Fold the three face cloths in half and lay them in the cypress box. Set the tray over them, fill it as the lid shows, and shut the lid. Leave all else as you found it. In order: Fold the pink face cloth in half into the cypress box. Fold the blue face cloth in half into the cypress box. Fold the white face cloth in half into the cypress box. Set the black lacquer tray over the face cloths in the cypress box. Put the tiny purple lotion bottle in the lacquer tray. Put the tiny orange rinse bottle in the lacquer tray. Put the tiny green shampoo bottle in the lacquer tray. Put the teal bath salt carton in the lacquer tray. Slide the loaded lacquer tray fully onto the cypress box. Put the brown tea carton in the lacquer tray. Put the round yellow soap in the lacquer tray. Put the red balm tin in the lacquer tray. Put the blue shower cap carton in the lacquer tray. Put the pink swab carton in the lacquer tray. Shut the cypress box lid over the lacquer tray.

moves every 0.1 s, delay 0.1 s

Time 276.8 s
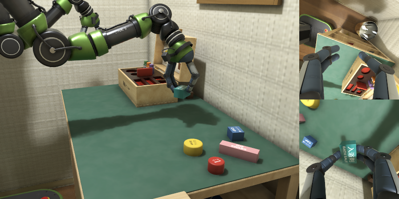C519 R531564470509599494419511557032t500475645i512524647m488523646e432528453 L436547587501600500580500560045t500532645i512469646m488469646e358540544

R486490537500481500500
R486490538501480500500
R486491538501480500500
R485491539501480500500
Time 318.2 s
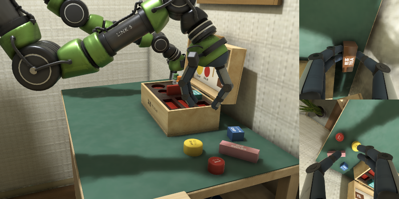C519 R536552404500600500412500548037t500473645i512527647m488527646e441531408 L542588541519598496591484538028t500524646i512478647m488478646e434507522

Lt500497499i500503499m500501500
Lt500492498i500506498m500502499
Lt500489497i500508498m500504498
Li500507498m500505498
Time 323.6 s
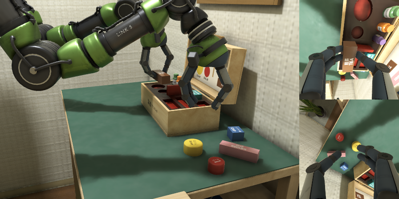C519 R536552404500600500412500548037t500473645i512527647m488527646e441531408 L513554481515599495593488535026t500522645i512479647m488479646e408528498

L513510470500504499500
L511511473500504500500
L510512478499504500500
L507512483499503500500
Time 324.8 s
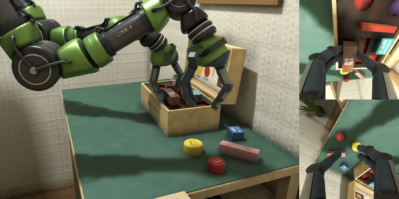C519 R536552404500600500412500548037t500473645i512527647m488527646e441531408 L520566465514599493595488528026t500522645i512479647m488479646e414524492

hold
hold
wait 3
L500499501
hold
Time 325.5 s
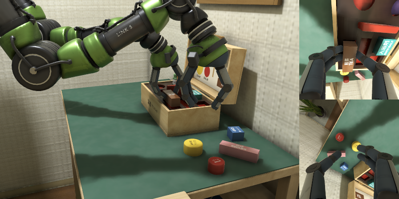C519 R536552404500600500412500548037t500473645i512527647m488527646e441531408 L520567465514599493595488528026t500522645i512479647m488479646e414524492

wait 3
L499500501
hold
L500501501500500501500
L500501500
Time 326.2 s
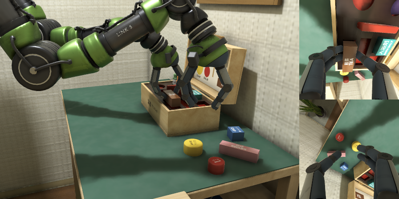C519 R536552404500600500412500548037t500473645i512527647m488527646e441531408 L520567465514599493595488528026t500522645i512479647m488479646e414523492

L500501500
L500501500499501501500
hold
hold
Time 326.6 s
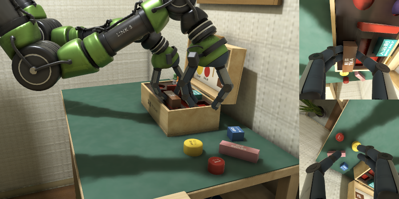C519 R536552404500600500412500548037t500473645i512527647m488527646e441531408 L521568465513599493596490528026t500522645i512479647m488479646e415523492

L499499501500500500500
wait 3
L498499500
hold
L498500500t500494498i500508497m500507498
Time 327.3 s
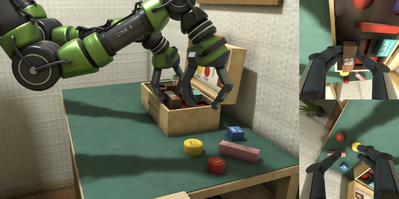C519 R536552404500600500412500548037t500473645i512527647m488527646e441531408 L521568465513599493596490528026t500522645i512479647m488479646e415523492

L499501500
L499502500
L499502500
L499502500
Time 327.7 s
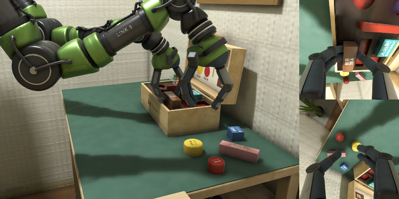C519 R536552404500600500412500548037t500473645i512527647m488527646e441531408 L521569465513599493596490528026t500523645i512480646m488480646e415523492

L499502501
hold
hold
hold
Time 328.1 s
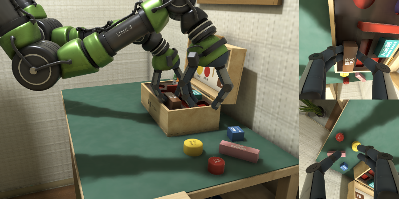C519 R536552404500600500412500548037t500473645i512527647m488527646e441531408 L521569465513599493596490528026t500523645i512480646m488480646e415523492

hold
Lt500496499i500504499m500503499
Lt500499500i500501500m500501500
Lt500502500i500498500m500498500
Lt500503500i500497500m500497500
Lt500503500i500497500m500497500
hold
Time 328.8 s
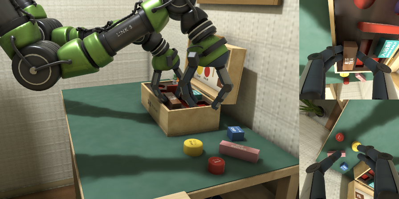C519 R536552404500600500412500548037t500473645i512527647m488527646e441531408 L521570465513599493596490528031t500525645i512477646m488477646e415523492

Li500497500m500497500
hold
Lt500501500
L500498501
hold
L500497501
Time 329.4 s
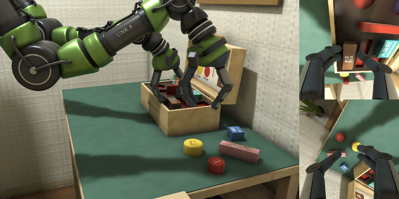C519 R536552404500600500412500548037t500473645i512527647m488527646e441531408 L521569465513599493596490528036t500527645i512474646m488474646e415523492

hold
hold
L499497501
L499495501
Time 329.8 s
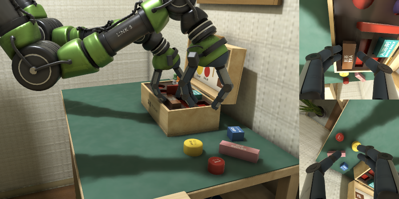C519 R536552404500600500412500548037t500473645i512527647m488527646e441531408 L521569465513599493596490528036t500527645i512474646m488474646e415523492

L499491501
L499488501
L499486501
L499485501
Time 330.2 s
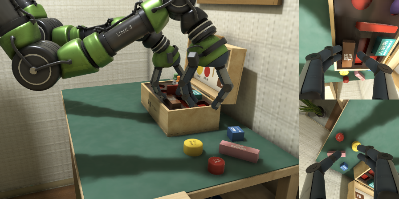C519 R536552404500600500412500548037t500473645i512527647m488527646e441531408 L521567465513599493596490528037t500527645i512474646m488474646e415522492

L499485501
L499487501
L499490501
L499493501
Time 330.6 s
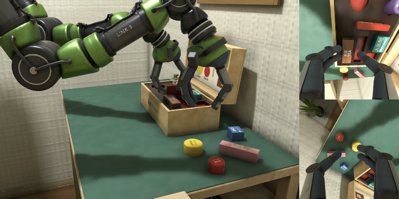C519 R536552404500600500412500548037t500473645i512527647m488527646e441531408 L521563465513599493596490528037t500527645i512474646m488474646e416522492

hold
hold
hold
hold
R499500502t500491500i500508500m500508500 L494495503500499501500
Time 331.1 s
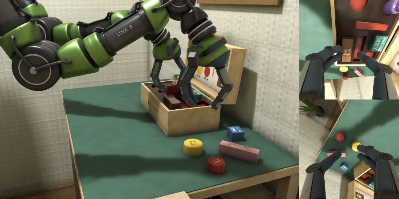C519 R536552404500600500412500548037t500473645i512527647m488527646e441531408 L521561465513599493596490528037t500527645i512474646m488474646e416522492

R498501503t500486500i500513500m500513500 L489491505501497501500
R498503505500499500500t500488500 L483486508501496502500
R498504506 L479483510502495502500
R498505507 L477483513502494503500
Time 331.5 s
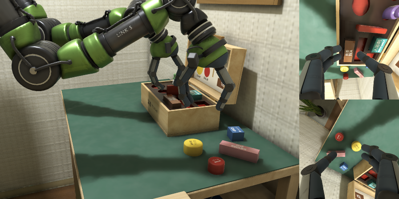C519 R536553405500600500412500548060t500461645i512538647m488538646e441531408 L518559467512599494595491530037t500527645i512474646m488474646e415523492

R498505507500499499500 L476485516502494503500
R498506507 L474487521501493503500
R497507508500499499500 L473488524501493503500
R497508509500498500500 L471489528501492503500
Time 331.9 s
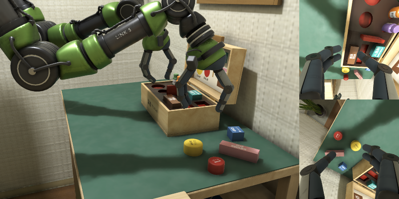C519 R536555407500600500412500547063t500459645i512539647m488540646e440531409 L511554472509599496593493536037t500527645i512474646m488474646e412525493

R497509509 L470490531501492503500
R498509509500498500500 L468491535501492503500
R498509509 L467491538501491502500
R498510509500498499500 L466492541502491503500
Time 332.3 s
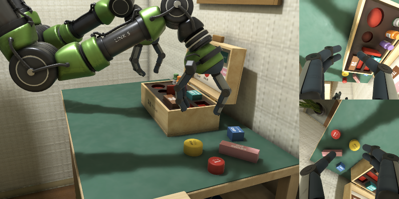C519 R535558409500600500411500545063t500459645i512539647m488540646e439532409 L502552481507600498590495544037t500527645i512474646m488474646e406529497

R498510508 L465493543502491503500
R498511508499498499500 L465493545502491503500
R497511508 L465494546501491503500
R497511508500498499500 L465495547501490503500
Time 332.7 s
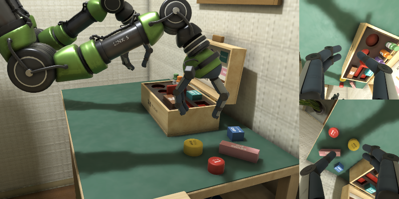C519 R535561412501600499410501544063t500459645i512539647m488540646e437532410 L492550495504600500585496552037t500527645i512474646m488474646e400532501

R498511508 L466496547501490503500
R498512507 L466496546501490502500
R498512507500499500500 L466497545501491501500
R498512506 L467497545500491501500
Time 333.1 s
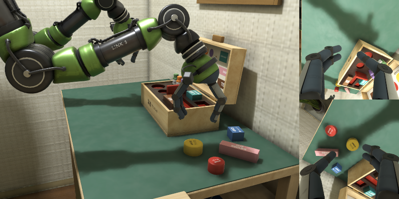C519 R535566414501600500409501542063t500459645i512539647m488540646e435533410 L481548511502600501579498562037t500527645i512474646m488474646e391536507

R498512506 L467497544500491501500
R498512506 L468498544500491501500
R498512506 L469498543500491501500
R498511505 L471498542500491501500
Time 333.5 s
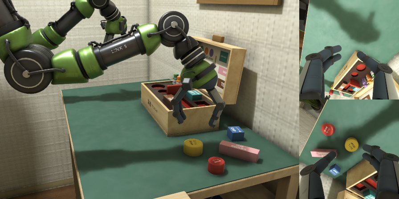C519 R535569416501600499409501542063t500459645i512539647m488540646e435533411 L472548522501600501573499568037t500527645i512474646m488474646e386537509

R498511504 L472498541500492500500
R499511503 L473498539500492500500
R499511503 L474498537500493500500
R499510503 L476499535500493501500
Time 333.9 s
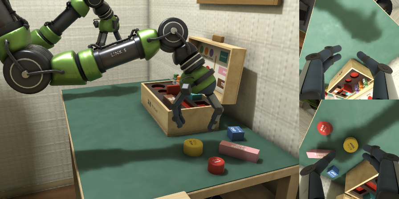C519 R534573417501600499409501542063t500459645i512539647m488540646e434534411 L464547535501600500567499574037t500527645i512474646m488474646e381539512

R498509503 L478499533500493501500
R499509502 L480499530501494501500
R499508502 L481499528501495500500
R499507501 L484499524500495500500
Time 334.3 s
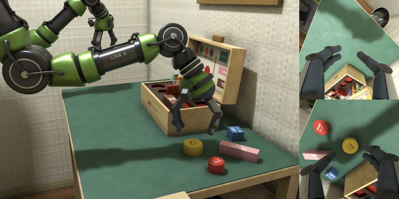C519 R534576418501600499409501542063t500459645i512539647m488540646e433534411 L458547545500600500561500579037t500527645i512474646m488474646e377539513

R499505501 L486499521500496500500
R499503501 L490499514
hold
L497500503
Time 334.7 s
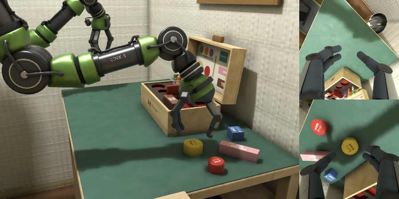C519 R534578418501600499409501542063t500459645i512539647m488540646e433534411 L454547551500600500558500581037t500527645i512474646m488474646e376539514

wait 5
L499500499
hold
hold
R499502500
R499504500
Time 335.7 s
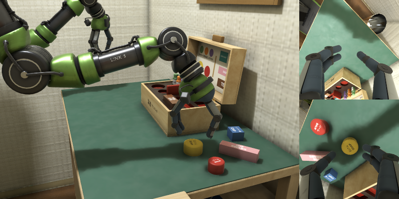C519 R534578418501600499409501542063t500459645i512539647m488540646e433534411 L453547552500600500558500581037t500527645i512474646m488474646e375539514

R498508500
R498510500
R498512500
R499513500
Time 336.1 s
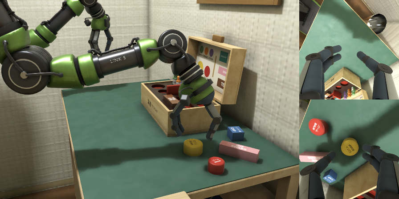C519 R534580418501600499409501542063t500459645i512539647m488540646e433534411 L453547552500600500558500581037t500527645i512474646m488474646e375539514

R499513500
R499513500
R499513500
R499512500
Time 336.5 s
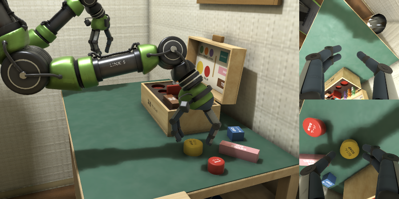C519 R534584418501600499409501542063t500459645i512539647m488540646e432534411 L453547552500600500558500581037t500527645i512474646m488474646e375539514

R499511500
R499509500
hold
hold
